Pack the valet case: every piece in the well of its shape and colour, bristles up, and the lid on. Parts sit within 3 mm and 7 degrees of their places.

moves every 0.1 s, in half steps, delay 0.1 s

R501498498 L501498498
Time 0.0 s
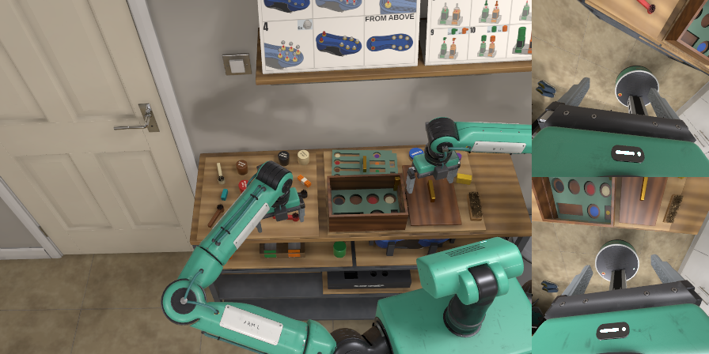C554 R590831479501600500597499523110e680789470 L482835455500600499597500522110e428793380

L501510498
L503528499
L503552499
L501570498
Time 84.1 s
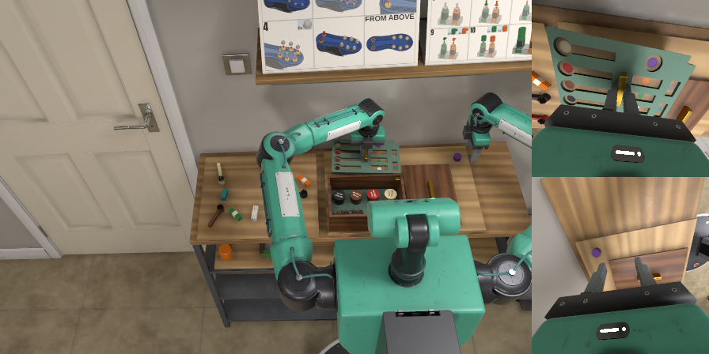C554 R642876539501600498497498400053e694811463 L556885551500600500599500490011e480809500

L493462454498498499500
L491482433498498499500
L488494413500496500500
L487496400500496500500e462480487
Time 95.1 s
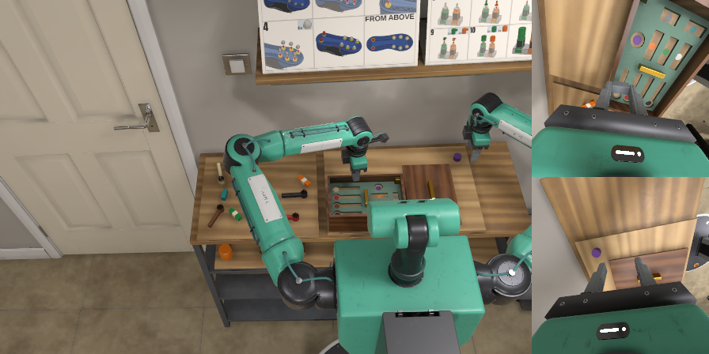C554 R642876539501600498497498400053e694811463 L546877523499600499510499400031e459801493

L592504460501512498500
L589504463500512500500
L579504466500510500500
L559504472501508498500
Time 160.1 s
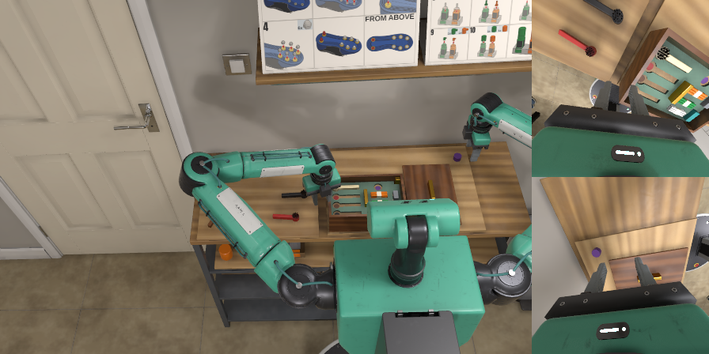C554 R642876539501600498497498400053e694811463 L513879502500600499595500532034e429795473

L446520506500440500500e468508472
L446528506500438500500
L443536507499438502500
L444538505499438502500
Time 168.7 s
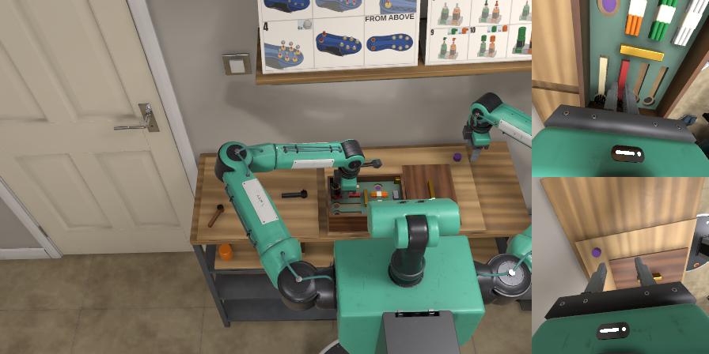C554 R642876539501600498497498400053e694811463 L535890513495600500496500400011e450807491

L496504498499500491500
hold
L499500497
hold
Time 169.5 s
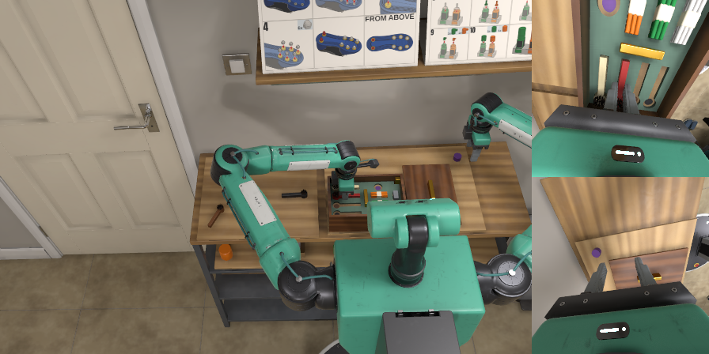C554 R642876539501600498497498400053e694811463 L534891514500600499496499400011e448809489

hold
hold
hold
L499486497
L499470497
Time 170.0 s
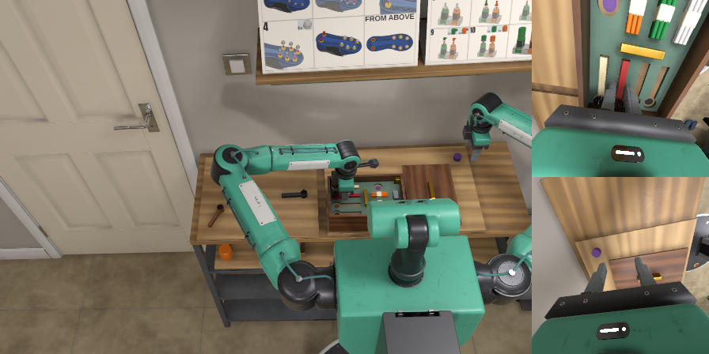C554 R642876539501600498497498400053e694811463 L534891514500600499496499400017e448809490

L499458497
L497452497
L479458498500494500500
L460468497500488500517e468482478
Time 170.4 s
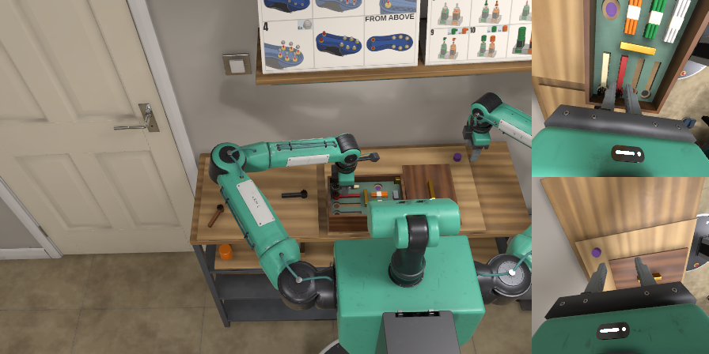C554 R642876539501600498497498400053e694811463 L534882514500600499496499400017e447805488

L434482497500482500500e449486466
L413494496500476500500
L399504497500472500500
L393508497500470500500
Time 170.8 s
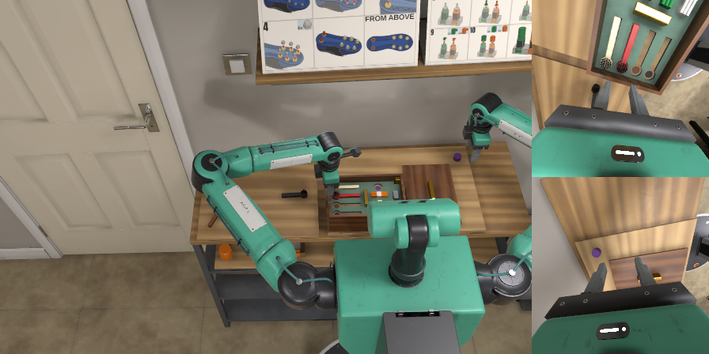C554 R642876539501600498497498400053e694811463 L518879513500600500512500401034e435803480

L394514495500470500500e430514439
L396518496500470500500e435514437
L398518497499470502500e443520440
L396518496499470502500e446520437
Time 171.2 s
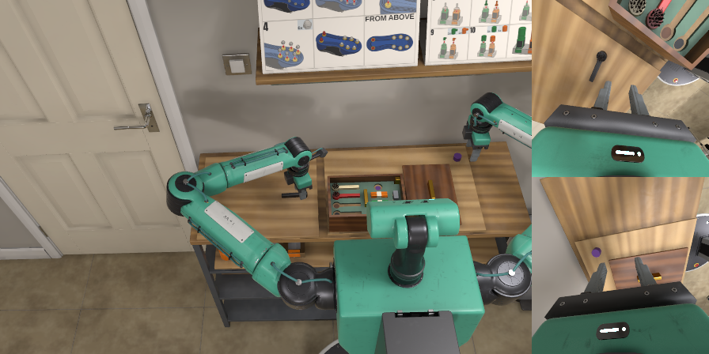C554 R642876539501600498497499400053e694811463 L494883513501600500535499406034e418806466

L396518496500472500500
L396518496500470500500
L396518496499470502500
L398518497499470502500e469518444
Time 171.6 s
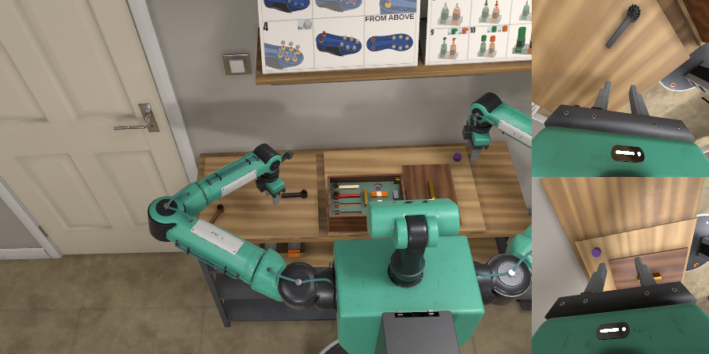C554 R642876539501600498497499400053e694811463 L471887512501600499556499417034e406812450

L396518496500470500500e471516440
L396518496502470501500e474516442
L398518497501470503500
L398518497499472502500
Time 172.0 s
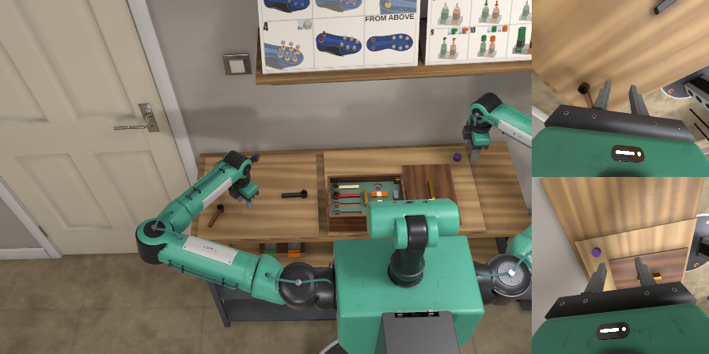C554 R642876539501600498497498400053e694811464 L447892512500600500574499432034e399816436

L402516496500472500500
L413514496502474501500
L434512497501480503500
L456506497499488502500
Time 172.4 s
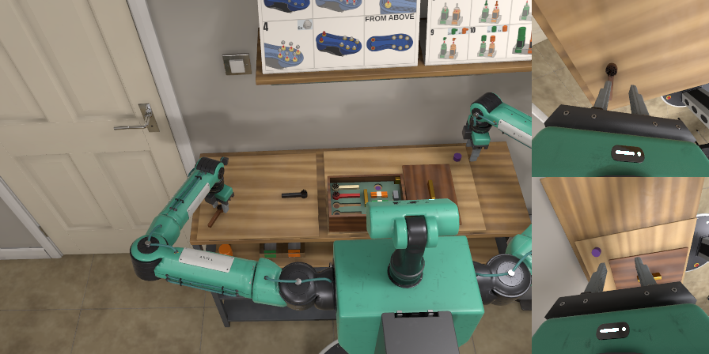C554 R642876539501600499497499400053e694811464 L426896512500600500586500449034e396820426

L479500498500494500500
hold
hold
L503498499
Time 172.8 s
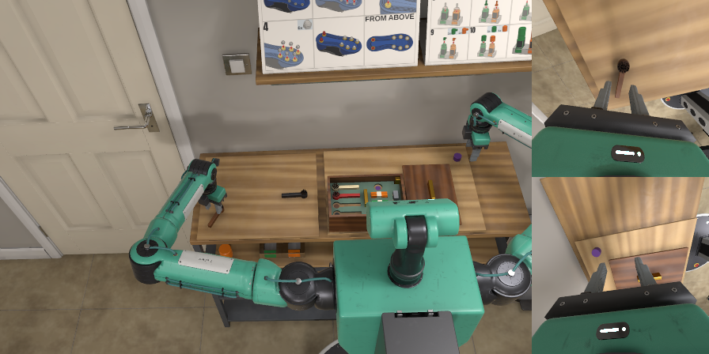C554 R642876539501600498497498400053e694811464 L422896511500600499588500452034e395821424

hold
hold
L503498499
hold
L503496499
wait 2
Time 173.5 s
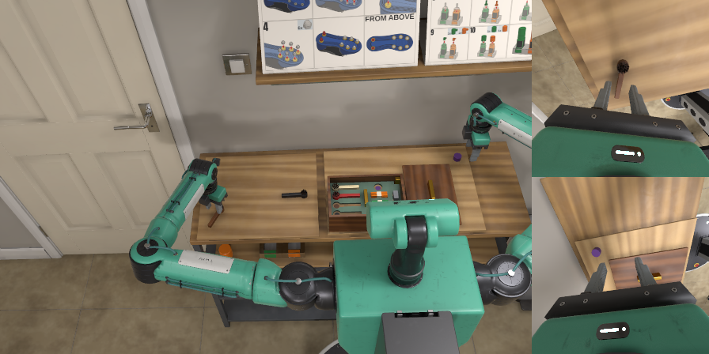C554 R642876539501600498497498400053e694811464 L423896512500600500588500452034e396821424

hold
L503508499
L503518497
L502530496
L501538498e506496518
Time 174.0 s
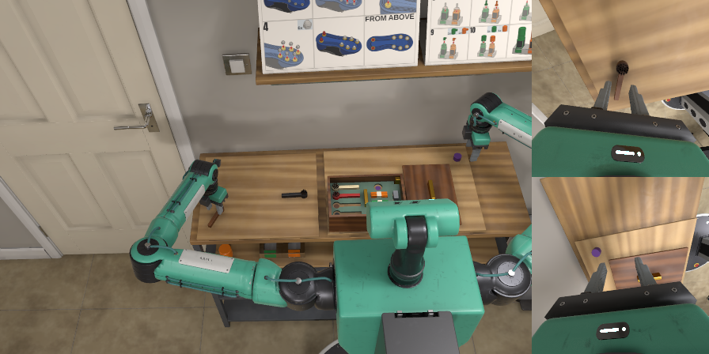C554 R642876539501600498497499400053e694811464 L423898512500600499588500452034e396821425

L501534498500498500500
L503518499
L501508498
hold
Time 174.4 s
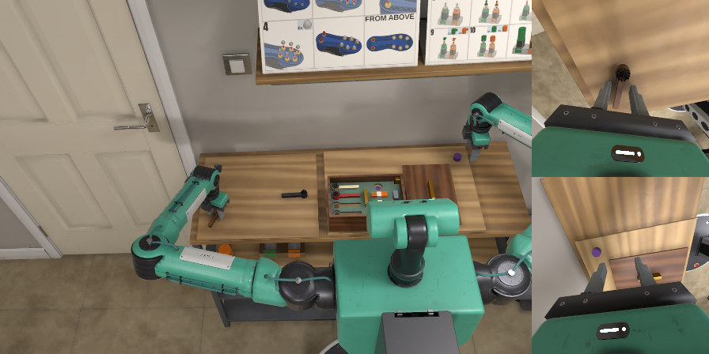C554 R642876539501600498497498400053e694811464 L423906512500600499588500453034e396821427

hold
L501498498500500500466
hold
hold
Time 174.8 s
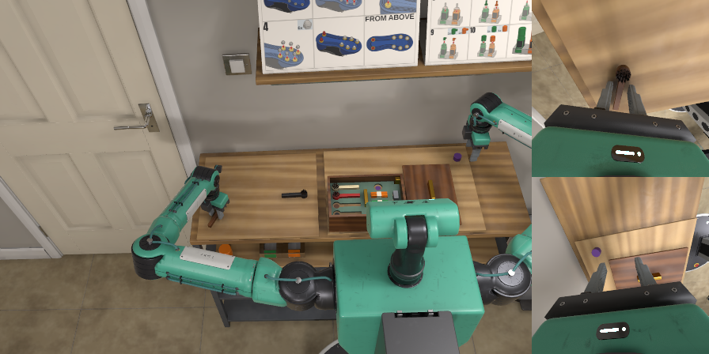C554 R642876539501600498497499400053e694811464 L423906512500600499588500453017e396821427

hold
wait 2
L503474497
L506454496500498500500
L521452496500490500500
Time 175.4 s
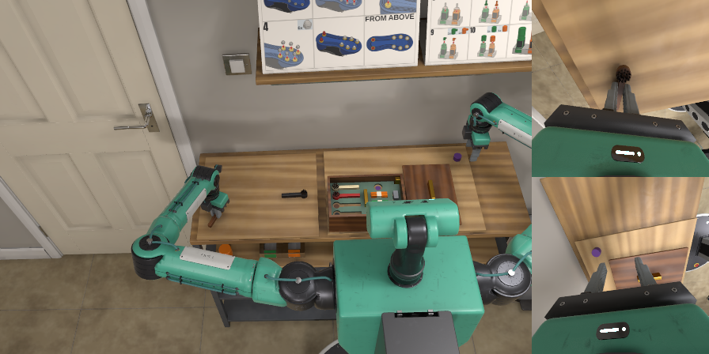C554 R642876539501600498497498400053e694811464 L423904512500600499588500453011e396821426

L540458497500482500500
L564466496499468502500
L587472495500456500500
L598474493500450500500
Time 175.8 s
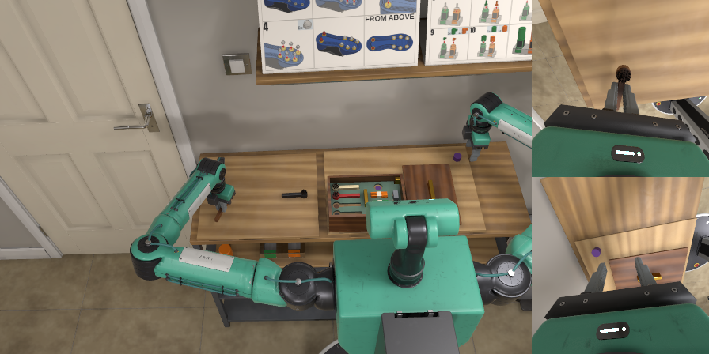C554 R642876539501600498497499400053e694811464 L431895511500600499594500467011e396819427

L603472491500446500500e517478548
L605472491500446500500e521472554
L604472493501446498500
L603474493499446497500
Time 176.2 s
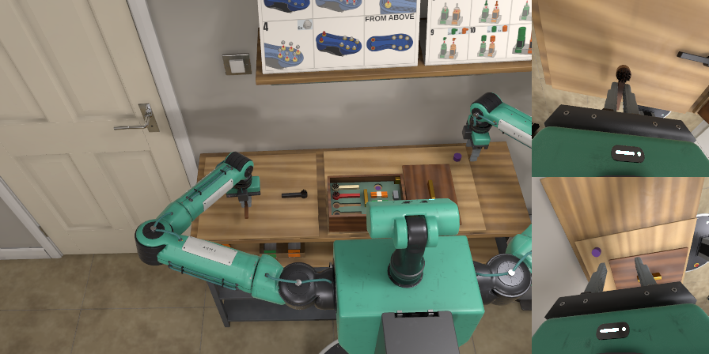C554 R642876539501600498497498400053e694811464 L454889510499600500600501507011e400815436

L603474493498446499500
L605474491500446500500e540472571
L605474491501446498500e546472571
L603472491501446498500e548472567
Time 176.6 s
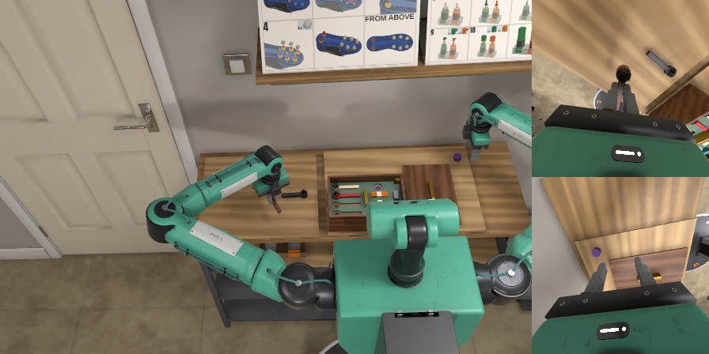C554 R642876539501600498497498400053e694811464 L477884509499600499589501547011e407810450

L601472492500446500500e557474571
L603474493500446500500e563472572
L604480493501444498500e569472569
L605486491501444498500e576476568
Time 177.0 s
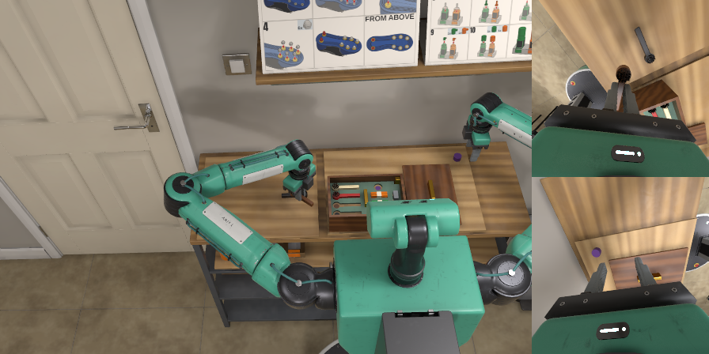C554 R642876539501600498497498400053e694811464 L500879507499600499562501578011e419803466

L603494491501446498500e582478564
L598500493501448498500e583486560
L589502494500452500500
L568504493500464500500
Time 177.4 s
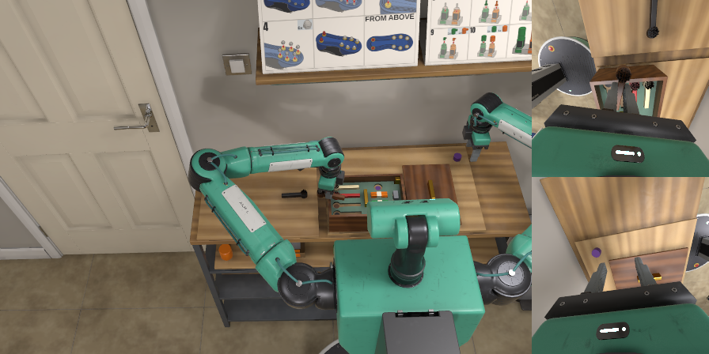C554 R642876539501600498497498400053e694811463 L523877506500600499525501597011e436798480

L543508496503476499500
L519506497
L503500497501496498500
hold
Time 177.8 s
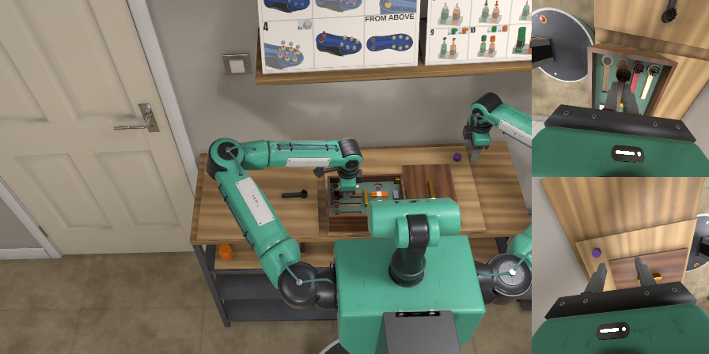C554 R642876539501600498497498400053e694811463 L534879505500600500505500600011e446798486

hold
hold
hold
L496500498
L494500498
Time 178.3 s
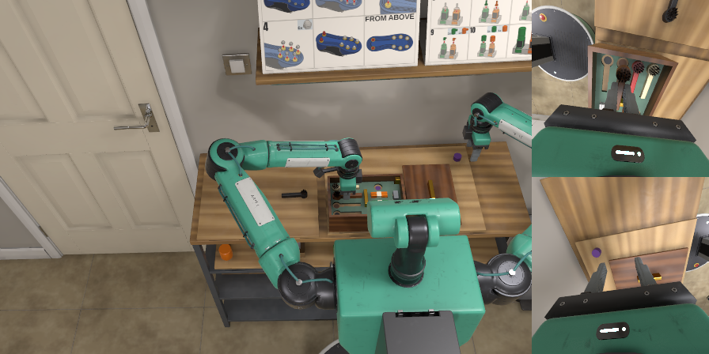C554 R642876539501600498496499400053e694811463 L534879505500600499505500600011e446798486

hold
hold
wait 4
L499522497
L499546497499500502500
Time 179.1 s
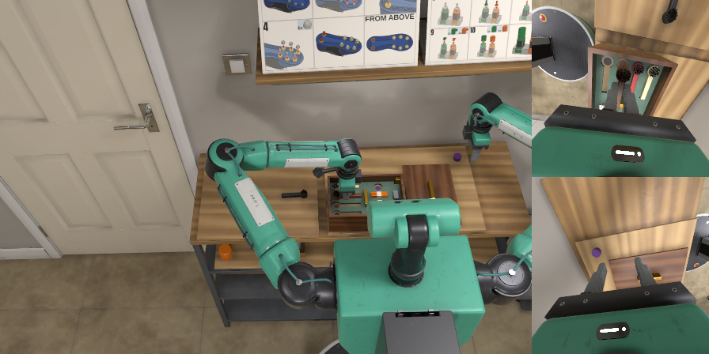C554 R642876539501600498497498400053e694811463 L534879505500600499505501600011e446798486

L498542499500500506500
L496526498502500512500
L496520498e524498510
L499516497501500503500e515502506
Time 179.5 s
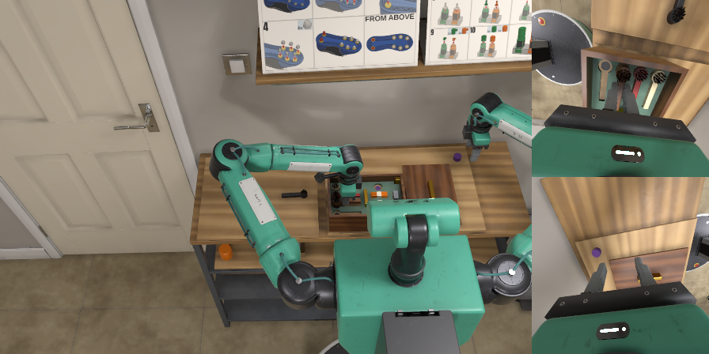C554 R642876539501600498497498400053e694811463 L534887505495600499505501600011e449801489

L502508496
L503502497
L503502499500500496500
L500504500499500493500
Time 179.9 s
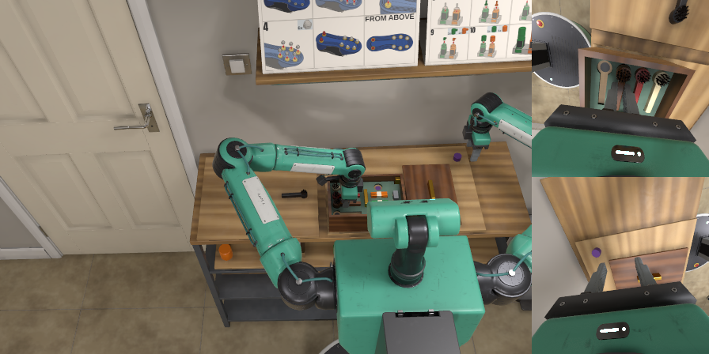C554 R642876539501600498497498400053e694811463 L534890505494600500505501600011e451801490

L496504498499500491500
L497504497500500494500
L497504497502500496500
hold
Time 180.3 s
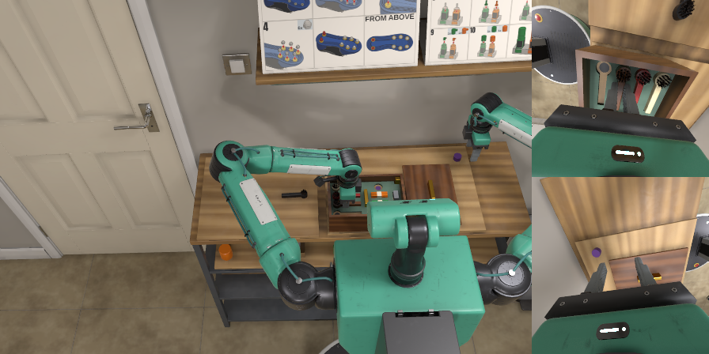C554 R642876539501600498497499400053e694811463 L534891505499600499505501600011e448804489

hold
hold
L499498497500500500510
L498498499500500500506
hold
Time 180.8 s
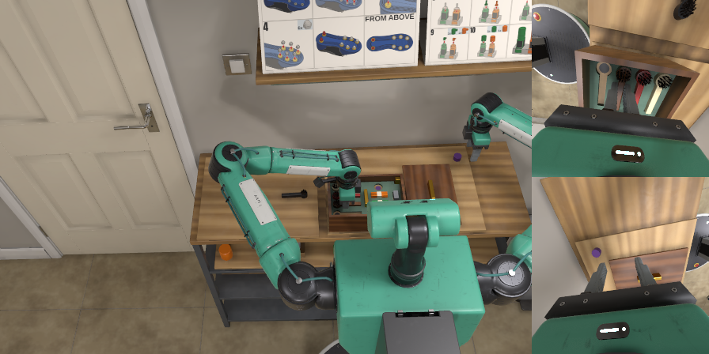C554 R642876539501600498497498400053e694811463 L534891505500600500505500600017e448804488

L499498497
hold
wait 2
L499484497
L499470497
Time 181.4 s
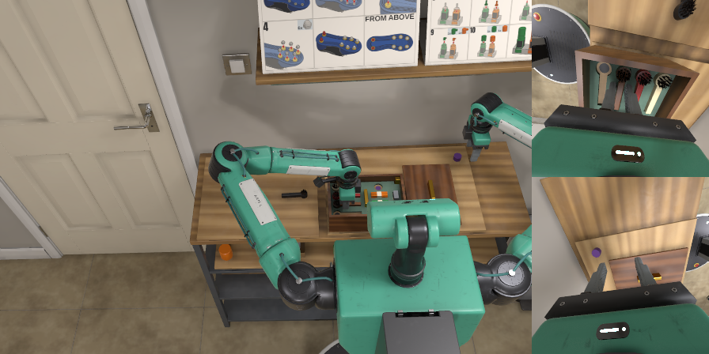C554 R642876539501600498497498400053e694811463 L534891505500600500505500600017e448804488

L498458499
L496452500
L484456507
L465468516498498499517
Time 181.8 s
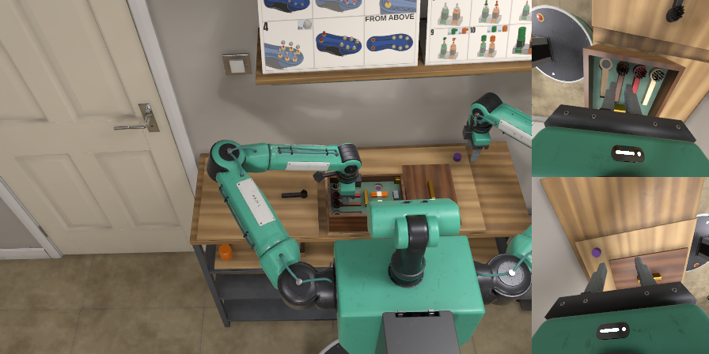C554 R642876539501600498497498400053e694811463 L534883505500600500505500600017e446800487

L442482530e459498474
L423496540500498500500e450502469
L418508542
L420518541500498500500
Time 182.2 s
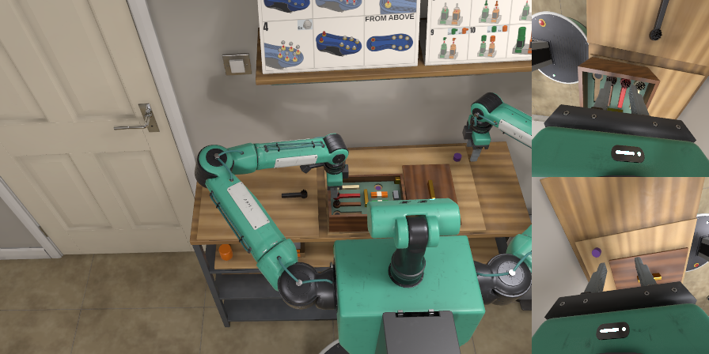C554 R642876539501600498497499400053e694811463 L522879512500600499503501600034e437799481

L423536540
L423552540500498500500
L428554539502498501500e474530485
L434550535502498501500e484526491
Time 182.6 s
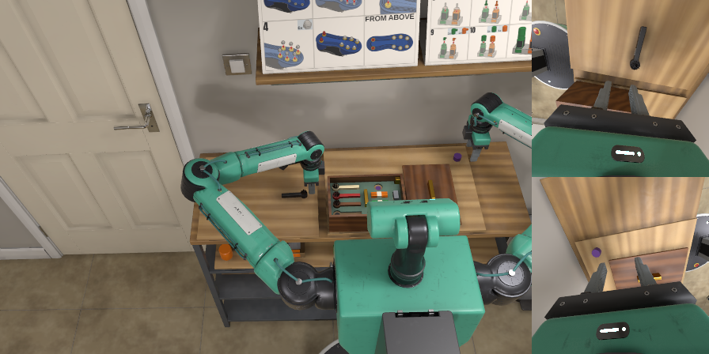C554 R642876539501600498497499400053e694811463 L505887521501600499502501600034e427806475

L448538526e488520493
L465524516
L484510507
hold
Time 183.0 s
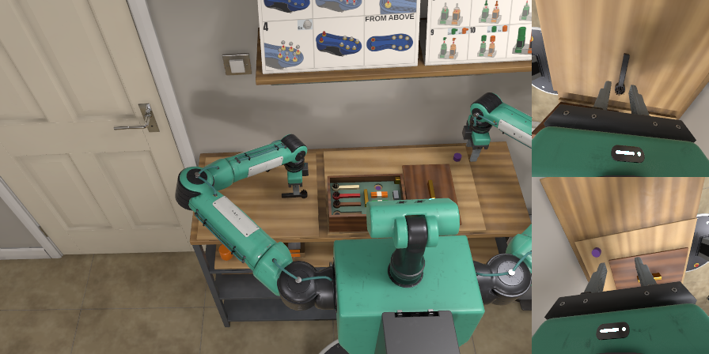C554 R642876539501600498497498400053e694811463 L493896528500600499501501600034e424810472

hold
L501498498500498500500
hold
hold
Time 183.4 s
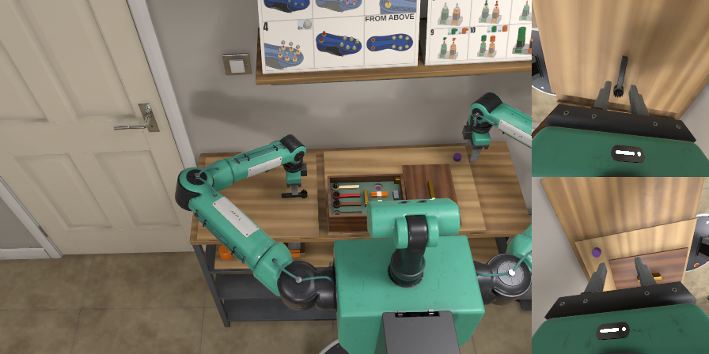C554 R642876539501600498497499400053e694811463 L493896528500600499501501600034e423810472

L501506498
L503516499
L501530498
L501540498
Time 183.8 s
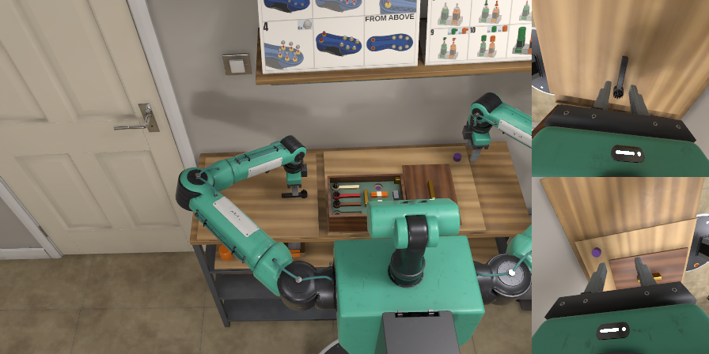C554 R642876539501600498497499400053e694811463 L493898528500600499500501600034e424811473

L501534498500502500500
L498520499
L499510497
hold
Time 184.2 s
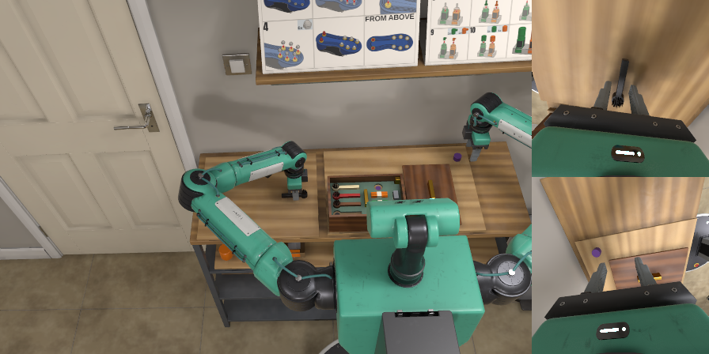C554 R642876539501600498497498400053e694811463 L493906528500600499501501600034e425815474

hold
L500496500502500501466
hold
L501498498500500500500
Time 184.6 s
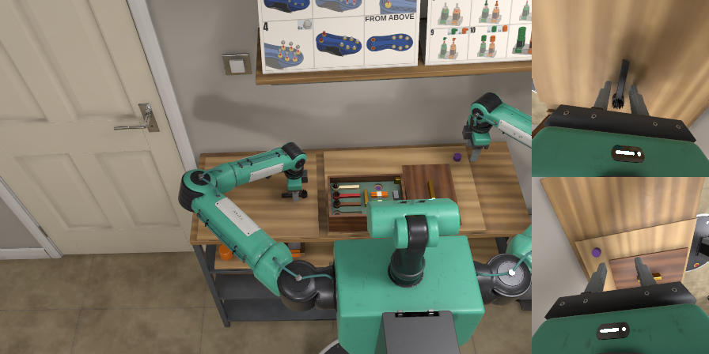C554 R642876539501600498497499400053e694811463 L493906528500600499501501600026e425815474

hold
hold
hold
L499476497
L500454496500502500500e498476495
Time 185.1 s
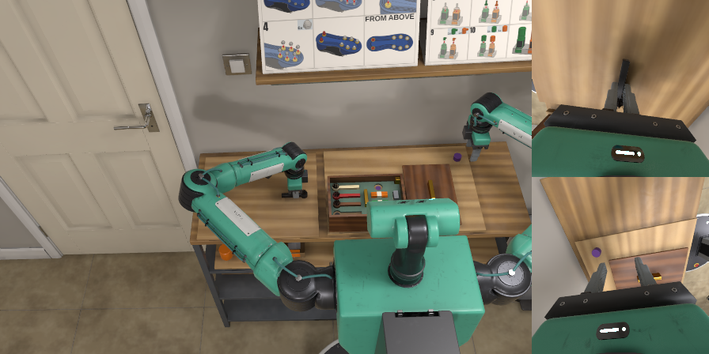C554 R642876539501600498497499400053e694811463 L493906528500600499501501600011e425815474

L506448492500514500500
L513454488500528500500
L519462484500542500500
L524466479500554500500
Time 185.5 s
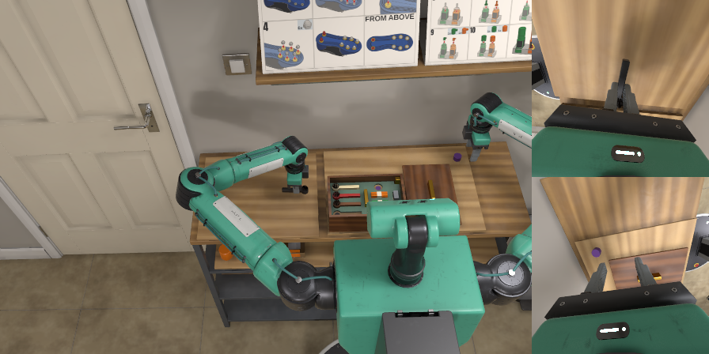C554 R642876539501600499497499400053e694811463 L495896527500600500512500599011e424810473

L527468477500560500500e510486506
L529466477500564500500e512482507
L529464477500564500500e510486506
L528466475500564500500e510488506
